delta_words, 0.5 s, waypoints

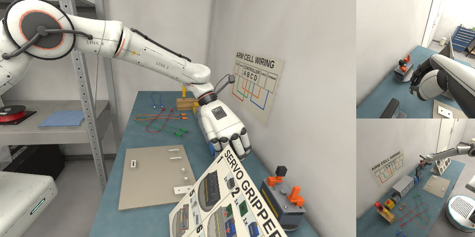R 217 356 489, 40 91 7, 22 -2 -98, 11, tips 21 50 176, 33 82 178, 9 82 177, -14 61 80, -31 59 72. Base. Camera 518, 2 44 90, 100 -4 0

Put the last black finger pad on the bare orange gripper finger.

R right 102 up 37 near 117 cw 10 tipright 1 close 11t501512497i499494498m500494497r500500500l501500500 B500500500
